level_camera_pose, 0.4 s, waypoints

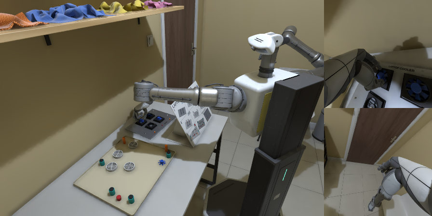R 782 457 1490, 0 100 0, -46 0 89, 104, tips 9 -10 133, 25 112 135, 7 113 135, -11 113 131. L -189 770 1217, 0 100 0, 98 0 20, 29, tips 15 -28 134, 26 -74 135, 6 -73 135, -11 -44 66. Base. Camera 819, -2 49 87, 100 5 0
R696614623500600500454500589104t500500500i500500500m500500500r500500500 L453692554500600500598500520029t500500500i500500500m500500500r500500500 B500500500

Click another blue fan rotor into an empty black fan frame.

R696614622500600500454500589104 L453691554500600500598500520025t500497500i500503500m500503500r500501505
